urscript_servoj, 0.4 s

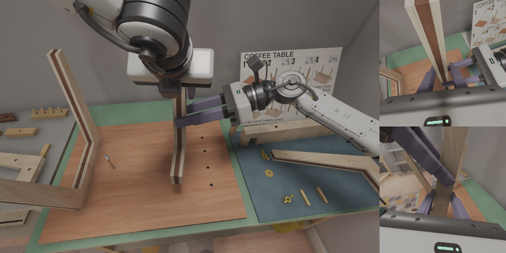R joints 53 41 -59 97 -59 51 -46, 463 21 264, -2 94 -33, 97 -6 -25, 47. L joints 140 11 -124 115 -88 54 96, 482 23 326, 57 -4 -82, -7 -100 0, 42. Torso joints 391. Base. Head 0 50. Camera 148 0 596, 65 0 -76, 0 -100 0
servoj([0.9337, 0.7075, -1.0276, 1.7010, -1.0368, 0.8973, -0.8077]) # right
rq_move(162) # right
servoj([2.4497, 0.1877, -2.1558, 2.0062, -1.5443, 0.9440, 1.6764]) # left
rq_move(172) # left
set_torso([0.391])
set_base([0.000, 0.000, 0.0000])
set_head([-0.0006, 0.8678])

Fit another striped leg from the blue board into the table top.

servoj([0.9274, 0.7061, -1.0224, 1.6961, -1.0253, 0.9012, -0.8172]) # right
rq_move(112) # right
servoj([2.4384, 0.1884, -2.1655, 2.0070, -1.5662, 0.9307, 1.6810]) # left
rq_move(255) # left
set_head([-0.0036, 0.8672])
